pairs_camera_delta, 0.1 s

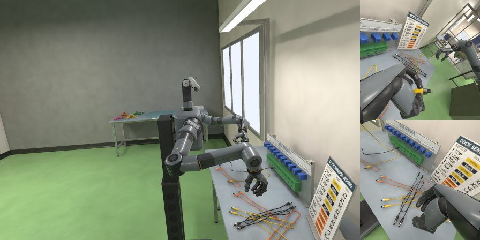R 351 345 1112, -29 88 38, 92 15 35, 24, tips 17 26 124, 25 67 125, 6 67 125, -14 67 121. L 386 163 1538, -79 49 -38, -61 -51 61, 0, tips 15 -33 107, 25 -55 109, 6 -45 64, -14 -43 56. Base. Camera 849, -9 -97 -22

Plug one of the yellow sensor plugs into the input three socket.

R: position x=+0 y=+0 z=+0 grip=+1 thumb thumb_x=+0 thumb_y=+0 thumb_z=+0 index index_x=+0 index_y=+0 index_z=+0 ring ring_x=+0 ring_y=+0 ring_z=+0 | L: position x=+4 y=-66 z=-13 rotation rx=-5.2 ry=-7.0 rz=+6.3 thumb thumb_x=+4 thumb_y=-12 thumb_z=-6 index index_x=-1 index_y=+11 index_z=-7 middle middle_x=+0 middle_y=+0 middle_z=+0 ring ring_x=+0 ring_y=+0 ring_z=+0 | base forward=+0 left=+0 turn_left=+0.0
